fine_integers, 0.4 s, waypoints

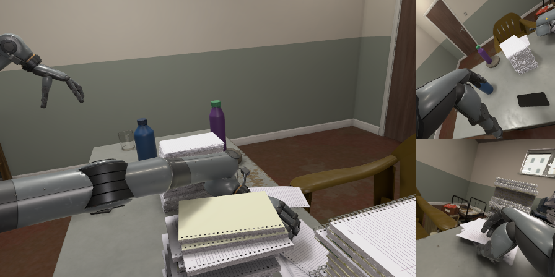R 652 -656 801, 23 -52 -82, -38 -83 42, 26, tips 17 25 123, 25 68 124, 6 68 124, -15 69 121. L 597 115 1128, -1 0 -100, -86 50 1, 96, tips 17 13 122, 29 -106 123, 6 -107 125, -18 -107 121. Camera 7 -822 1300, 80 49 -33, 49 -87 -8
65245,-65631,80145,25650,-4250,4515,2634,1686,2534,12321,2546,6824,12432,560,6811,12440,-1451,6850,12090,59678,11454,112826,15613,-27149,-27,9600,1686,1264,12196,2906,-10597,12349,560,-10689,12459,-1799,-10703,12099

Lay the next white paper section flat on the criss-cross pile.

69694,-57950,91444,26081,2001,3507,2601,1680,2561,12319,2526,6814,12433,560,6881,12434,-1426,6896,12071,59672,11495,112800,15608,-27149,-22,9600,1685,1263,12196,2906,-10597,12349,560,-10689,12459,-1799,-10703,12099
